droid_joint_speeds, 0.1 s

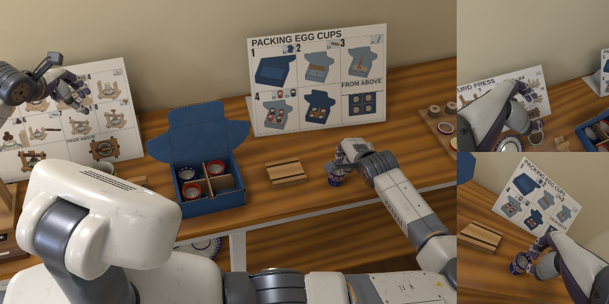R joints 15 72 -24 95 58 -34 22, 581 -476 97, 25 6 -97, 97 -3 25, 13, tips 15 33 125, 23 61 125, 6 61 125, -10 40 66, -21 39 59. L joints 69 42 -46 96 60 -76 63, 657 169 314, 9 -49 -87, -98 -18 0, 49, tips 15 -15 125, 24 -78 126, 6 -79 125, -10 -40 66, -22 -40 60. Torso joints 682. Base. Camera -213 -158 1065, 67 -1 -74, -6 -100 -3

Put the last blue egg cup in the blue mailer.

[-0.06, -0.17, -0.06, -0.14, -0.16, 0.14, -0.02, 0.81, 0.000, 0.000, 0.000, 0.000, 0.000, 0.000, 0.000, 0.000, 0.000, 0.000, 0.000, 0.000, 0.000, 0.000, 0.000, 0.00, 0.01, 0.00, 0.01, 0.00, 0.00, 0.00, 0.74, 0.000, -0.012, 0.001, 0.000, 0.000, 0.000, 0.000, 0.010, 0.001, 0.000, 0.000, 0.000, 0.000, 0.000, 0.000, 0.001, 0.000, 0.000, 0.00]
